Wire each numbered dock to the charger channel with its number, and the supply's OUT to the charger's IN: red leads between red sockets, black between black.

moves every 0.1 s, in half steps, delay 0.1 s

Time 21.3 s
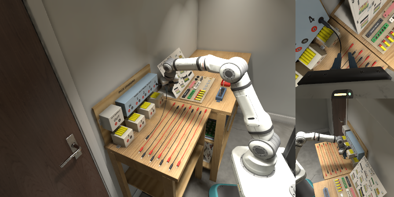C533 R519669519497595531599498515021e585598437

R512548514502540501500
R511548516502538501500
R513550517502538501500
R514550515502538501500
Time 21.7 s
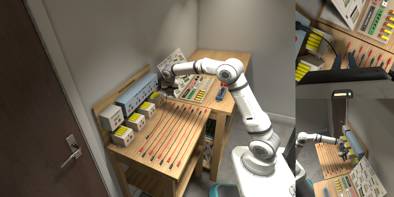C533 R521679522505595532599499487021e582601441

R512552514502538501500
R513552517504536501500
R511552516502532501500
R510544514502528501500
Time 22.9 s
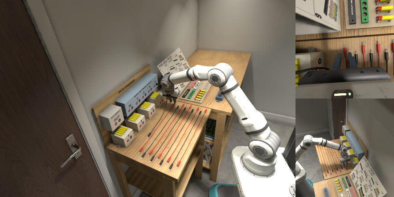C533 R525697528517594530586500449021e576608448

hold
R503508503
R504518506
R508528507
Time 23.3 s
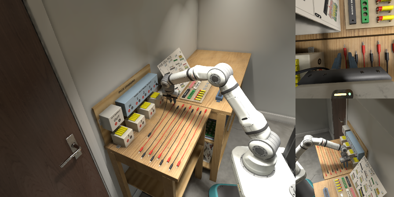C533 R526699528517594530586500449021e576608449

R508532509500502500500
R506526506
R503516505
hold
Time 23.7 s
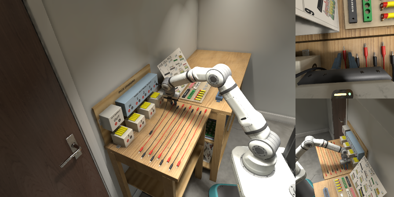C533 R527704529518594529585500448021e575610451

hold
R501500503500500500479
hold
R500500500
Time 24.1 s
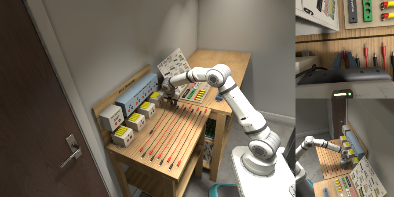C533 R527704530518594529585500448021e575610451

hold
hold
hold
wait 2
R499494497
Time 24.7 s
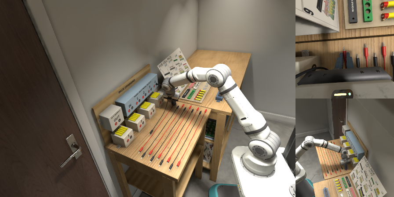C533 R527704530518594529585500448010e575610451

R497488497500498500500
R496474492500492500500
R493464489500484500500
R490454486500476500500
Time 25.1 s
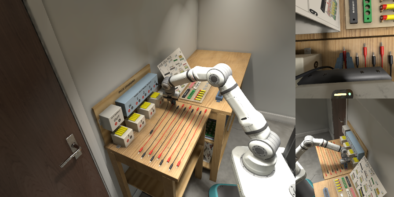C533 R526699528516594530588500453010e576608449

R488452486500468500500
R488448486500462500500
R488448486500460500500
R488448486500462500500
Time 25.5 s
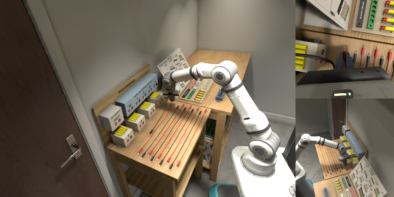C533 R524690526509594533596500474010e579604445

R488450486500462500500
R487450483500460500500
R487450483500460500500
R487448483500460500500
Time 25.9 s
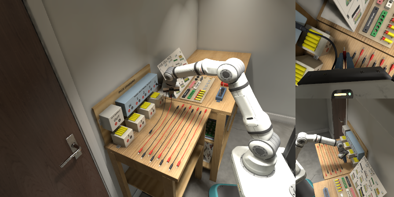C533 R521678522498594535600500506010e585598438

R488450486500460500500
R487452489500460500500
R485454493500460500500
R484460503500460500500
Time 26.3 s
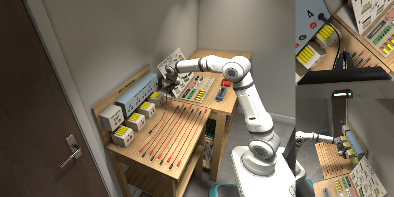C533 R518668519488594533594500534010e589595435

R484464511500462500500
R481470519500462500500
R480474523500460500500
R477480526500460500500
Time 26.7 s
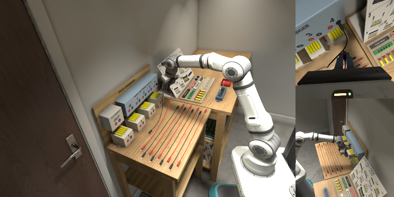C533 R514661523479594528580500559010e588597438

R472486527500460500500
R467500525500462500500
R463510524500464500500
R463516522500472500500
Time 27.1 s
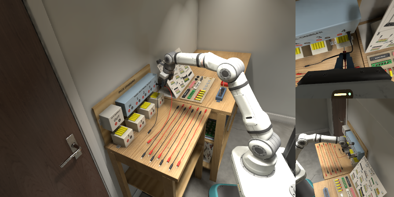C533 R507661528473594521561500579010e584602445

R466516520500478500500
R475514513500488500500
R484510510502494501500
hold
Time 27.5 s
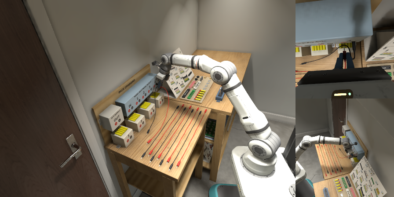C533 R502664531471594518552500585010e580607450

hold
hold
hold
hold
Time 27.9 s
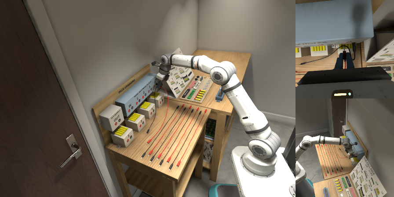C533 R502664531471594518552500585010e580607450

hold
hold
R495500503
R489500507
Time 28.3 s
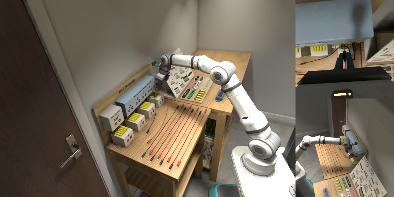C533 R502664531471594518552500585010e580607450

R484500510
R484498510
R484500510
R482498511
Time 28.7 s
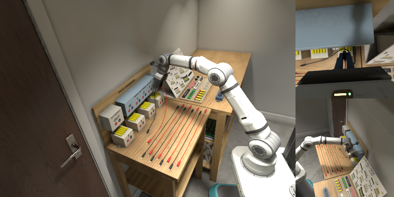C533 R499664533471594518552500585010e577609452

R482498511
R484498510
R482498509
R485498508
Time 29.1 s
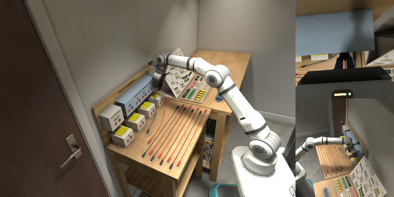C533 R496664535472594517552500585010e574613455

hold
R487498506
R495498503
R503498497
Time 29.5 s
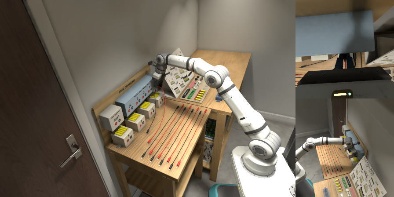C533 R496664535472594517552500585010e574614455

hold
hold
hold
R500498500500500500500
hold
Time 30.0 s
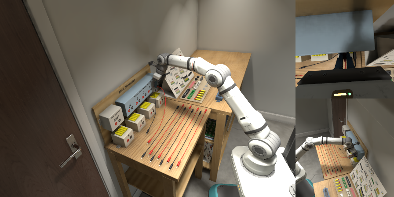C533 R496664535471594519552499585010e575612454

hold
hold
R500500500
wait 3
R500500500500500500511
hold
hold
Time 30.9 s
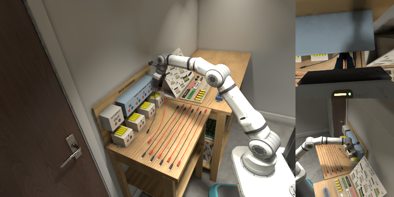C533 R496664535471594519552499585013e575612454

hold
R503498499
R505490497
R510484495498502499500
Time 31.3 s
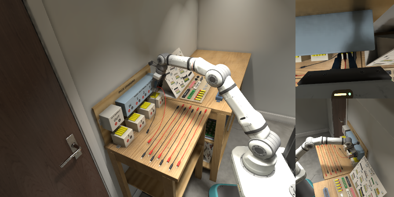C533 R497663534471594519552499585021e576611454

R518478489498506499500
R528478484500514500500
R537482478500522500500
R542490474500530500500
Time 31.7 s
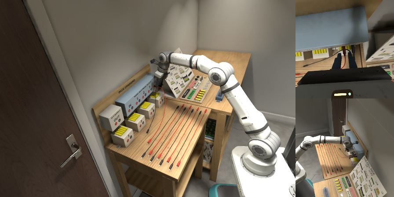C533 R502659531472594521560500580021e580606449

R541502471500536500500
R540510467500538500500
R536516468500538500500
R531520468500540500500
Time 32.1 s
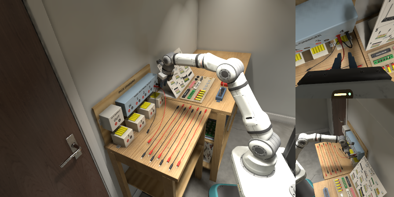C533 R509661526478594527577500564021e584600443

R530522468500540500500
R530522466500538500500
R532522466498538499500
R530522466498540499500
